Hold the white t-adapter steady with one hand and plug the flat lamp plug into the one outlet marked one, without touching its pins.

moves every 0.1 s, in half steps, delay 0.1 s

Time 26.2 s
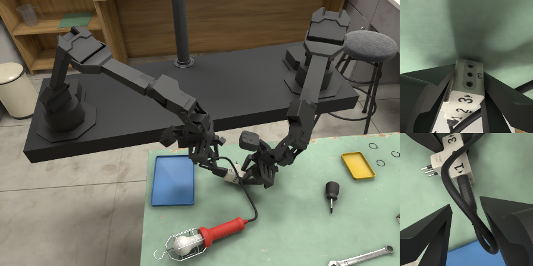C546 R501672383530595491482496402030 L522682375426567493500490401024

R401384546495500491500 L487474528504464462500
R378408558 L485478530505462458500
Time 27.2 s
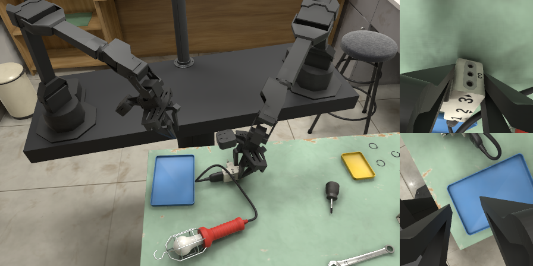C546 R474657396531595490482496402030 L520686383457588483531497405024

L498504502498504500510
L498504502498504500506
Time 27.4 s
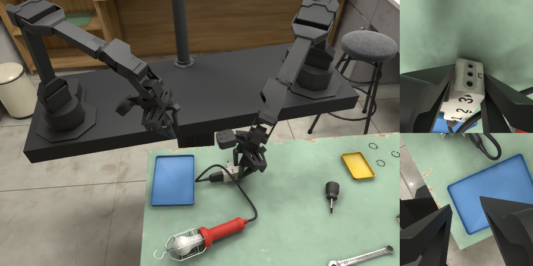C546 R474657396531595490482496402030 L520686383457588483531497405024

L498502502
L498500500500502500510
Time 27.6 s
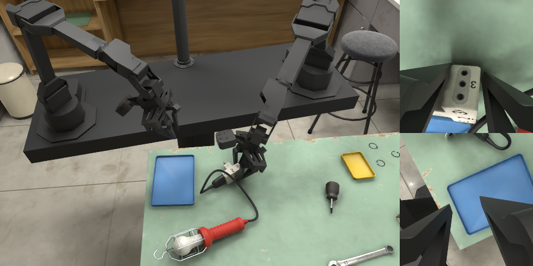C546 R474657396531595490482496402030 L520687383457588483530496405031

hold
hold
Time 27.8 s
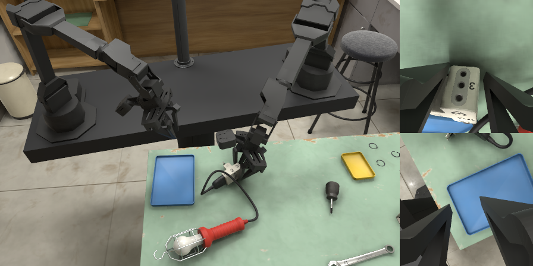C546 R474657396531595490482496402030 L520687382457588483530496405041

hold
L497498506
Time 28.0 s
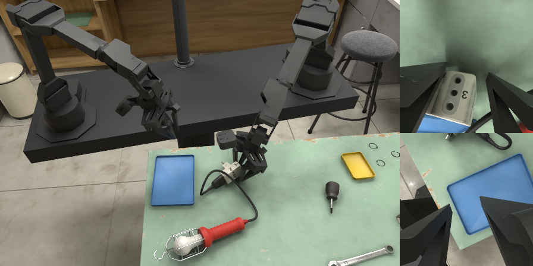C546 R474657396531595490482496402030 L521687382457588482530496405041

L501488506500502500500
L509472508
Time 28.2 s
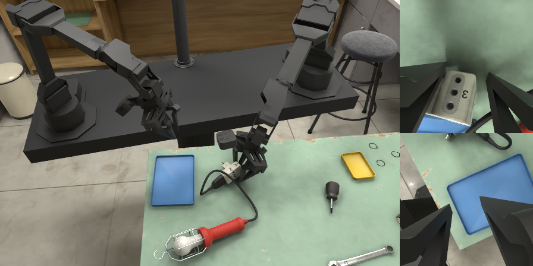C546 R474657396531595490482496402030 L521687382457588483530496405041

L518452511
L530428513
